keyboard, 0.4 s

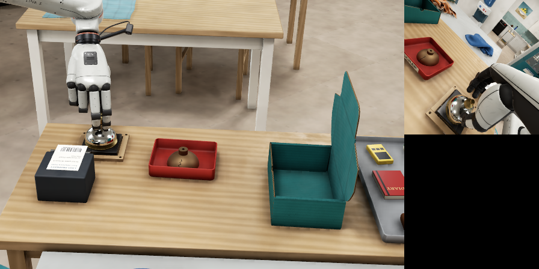R -250 788 1422, -2 100 0, 19 0 -98, 54, tips 21 27 177, 34 105 178, 9 100 178, -14 57 94, -31 55 84. Base. Camera 887, 1 51 86, 100 -3 0

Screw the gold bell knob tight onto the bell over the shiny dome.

> f1 i1 q45 j1 x21 thumb 0 8 0 index 0 -9 0 middle 0 -2 0
